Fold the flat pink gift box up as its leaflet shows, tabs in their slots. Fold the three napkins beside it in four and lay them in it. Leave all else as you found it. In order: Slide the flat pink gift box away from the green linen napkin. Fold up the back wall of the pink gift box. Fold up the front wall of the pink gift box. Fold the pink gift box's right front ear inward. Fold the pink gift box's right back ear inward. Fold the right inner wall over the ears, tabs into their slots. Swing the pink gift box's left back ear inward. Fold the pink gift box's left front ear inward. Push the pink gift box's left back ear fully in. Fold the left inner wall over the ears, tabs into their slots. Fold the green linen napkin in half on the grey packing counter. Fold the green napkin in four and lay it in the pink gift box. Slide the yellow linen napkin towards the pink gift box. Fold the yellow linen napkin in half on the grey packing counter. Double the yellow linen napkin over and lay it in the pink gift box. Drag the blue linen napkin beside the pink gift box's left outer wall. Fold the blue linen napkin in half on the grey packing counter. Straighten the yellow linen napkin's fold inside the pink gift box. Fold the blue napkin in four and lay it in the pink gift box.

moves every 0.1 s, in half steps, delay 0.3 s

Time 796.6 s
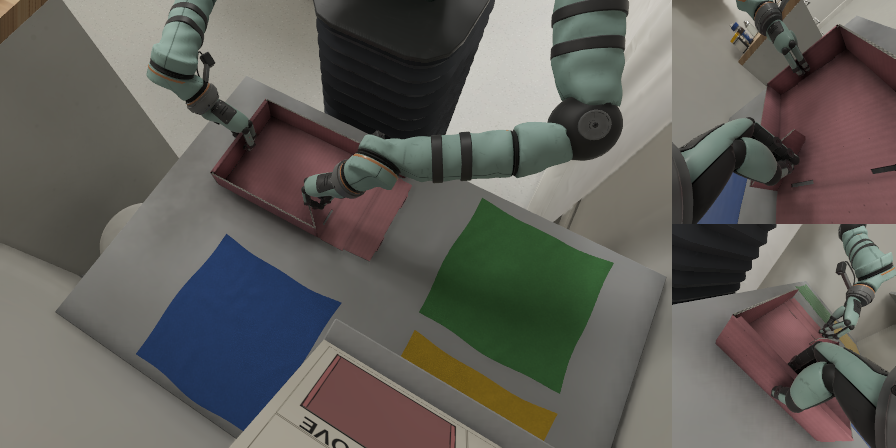C568 R448692372500600500586500449003t511534602i516549605m501550605e434651453 L489688334500600500600500495000t510462602i520461604m503458605e582626332

hold
Lt499500500
hold
L511496501t499500500m499500500
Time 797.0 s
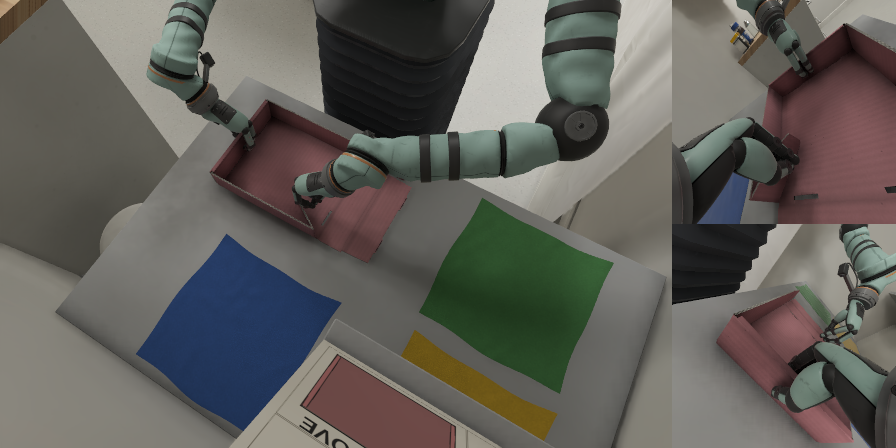C568 R448692372500600500586500449003t511534602i516549605m501550605e434651453 L486688334500600500600500495000t510462602i520461604m503458605e580627332

Rt504529483m503486493 L528492498t500500499
L541484493
L547474485
L547470485500502500500t500500501
L546472493501508498500
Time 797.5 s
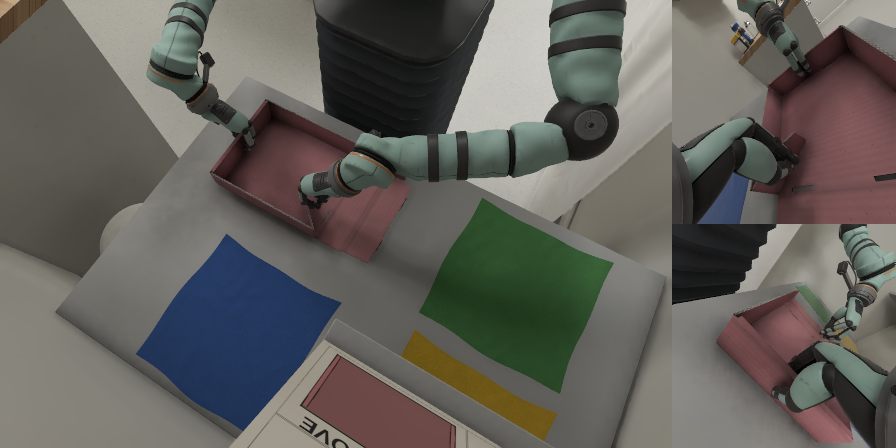C568 R448692371500600500586500449003t511534602i516549605m502550605e434651453 L491686333500600500600500495000t510462601i520461604m502458605e586625332

L550476511501514498500m501500500
L561482534500518500500
L566488552500518500500
L566492561501516498500
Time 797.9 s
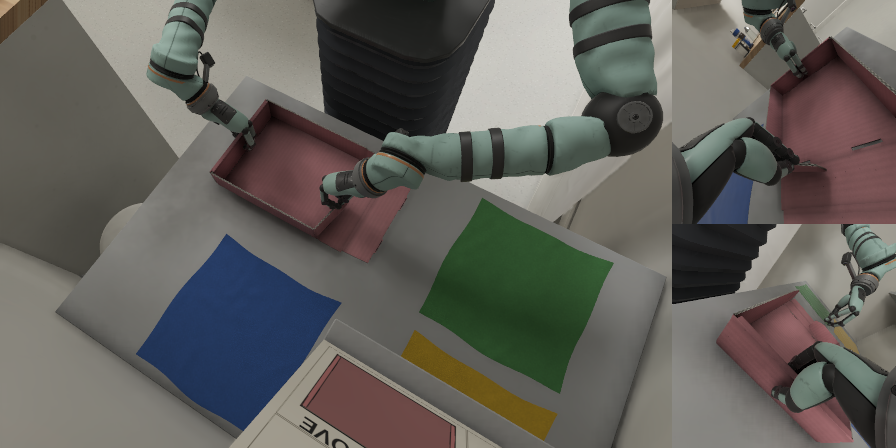C568 R448692371500600500586500449003t511534602i516549605m502550605e434651453 L502681332500600500599500490000t510462602i520461604m502458605e596619330

L564496565503510499500
L561500566
L558500564500502500500
L550502558
